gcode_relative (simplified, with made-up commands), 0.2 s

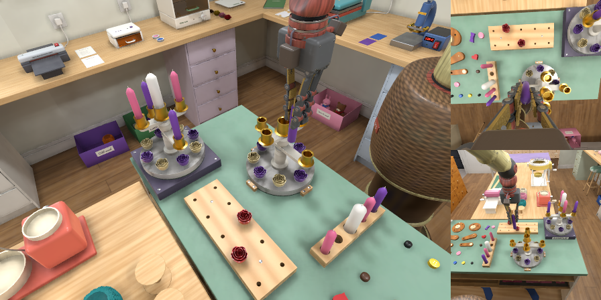R 474 332 284, 0 1 -100, 78 -63 -1, 18. Camera 468 812 639, 25 -67 -70, -96 -28 -7

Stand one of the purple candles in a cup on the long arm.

G91 G1 X27.9 Y-34.3 Z11.8 A0.0 B0.0 C0.0 S10.2
